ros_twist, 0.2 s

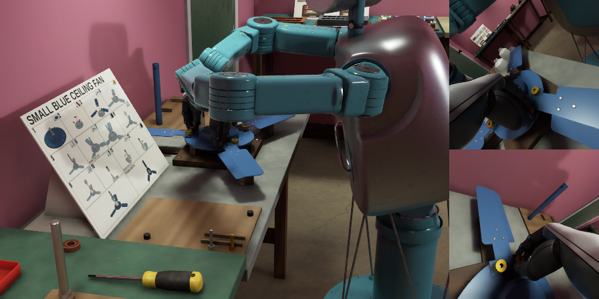R 607 -29 76, 0 1 -100, 63 -77 0, 10, tips 14 34 124, 24 59 125, 6 60 124. L 508 78 76, 0 -1 -100, 19 98 -1, 11, tips 15 -34 124, 23 -61 125, 6 -58 125. Base. Camera 146 1512 616, 22 -91 -36, -97 -23 -2

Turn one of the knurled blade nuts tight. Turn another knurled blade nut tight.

right_twist: {linear: {x: 0.000, y: 0.000, z: 0.000}, angular: {x: 0.00, y: 0.00, z: 0.00}}
right_gripper: {position: 0.000}
right_thumb: {thumb_x: 0.003, thumb_y: -0.006, thumb_z: 0.000}
right_index: {index_x: 0.000, index_y: 0.000, index_z: 0.000}
right_middle: {middle_x: 0.000, middle_y: 0.000, middle_z: 0.000}
left_twist: {linear: {x: 0.000, y: 0.000, z: 0.000}, angular: {x: 0.00, y: 0.00, z: 0.00}}
left_gripper: {position: 0.000}
left_thumb: {thumb_x: 0.000, thumb_y: 0.010, thumb_z: 0.005}
left_index: {index_x: 0.004, index_y: -0.006, index_z: 0.000}
left_middle: {middle_x: 0.000, middle_y: 0.000, middle_z: 0.000}
cmd_vel: {linear: {x: 0.000, y: 0.000}, angular: {z: 0.00}}
